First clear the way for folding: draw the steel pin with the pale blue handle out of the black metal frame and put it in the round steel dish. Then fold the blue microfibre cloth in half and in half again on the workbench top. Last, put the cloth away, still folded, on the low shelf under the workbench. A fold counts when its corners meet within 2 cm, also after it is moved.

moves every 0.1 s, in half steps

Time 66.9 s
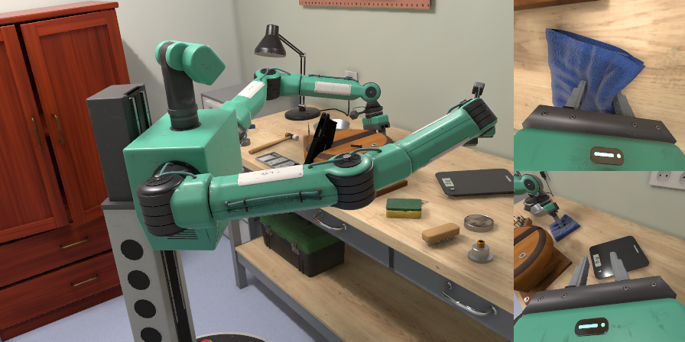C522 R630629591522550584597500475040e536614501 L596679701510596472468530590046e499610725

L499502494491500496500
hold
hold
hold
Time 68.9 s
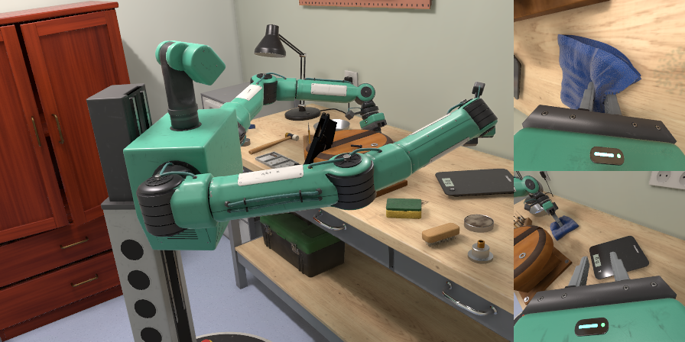C522 R630630590522550584597500475040e536614501 L596678701516588456470547583018e495614727

L498498499500500500496
hold
hold
hold
L496498499503500499496
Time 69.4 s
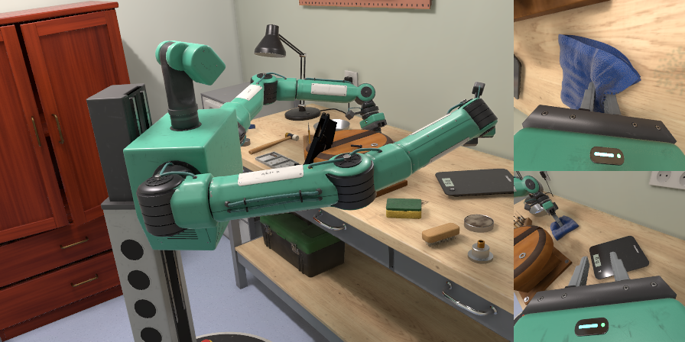C522 R630630591522550584597500475040e536614501 L596678701516588455470547583016e495614727

hold
hold
L497500501
L497498501
L498492499503500502500
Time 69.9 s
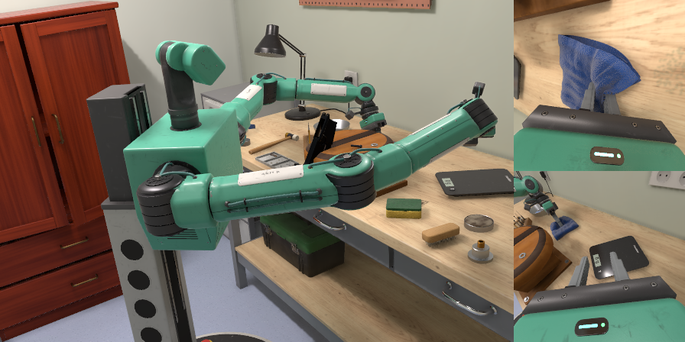C522 R630630590522550584597500475040e536614501 L596678701516588456470547583016e495614727

L498486499508500503500
L499474494512500504500
L498462492518500505500
L500456490520500506506
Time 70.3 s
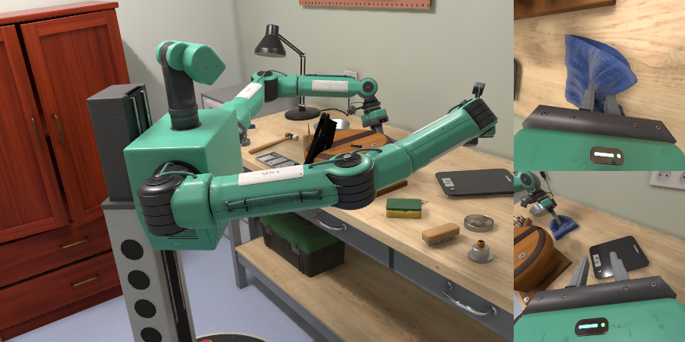C522 R630630591522550584597500475040e536614501 L596673700513593465469537588015e496612726

L500460490520500506500
L499470494515500506500
L498478496509500504500
L497488498
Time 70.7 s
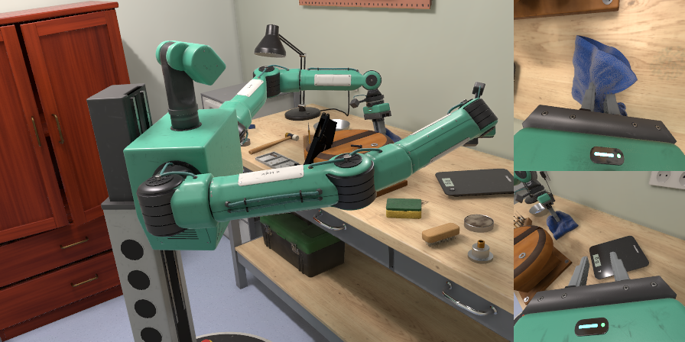C522 R630630590522550584597500475040e536614501 L596667699509596474468528590015e498607725

hold
hold
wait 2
R497494498 L497492498
R497484498e500486510 L497484498e507488497
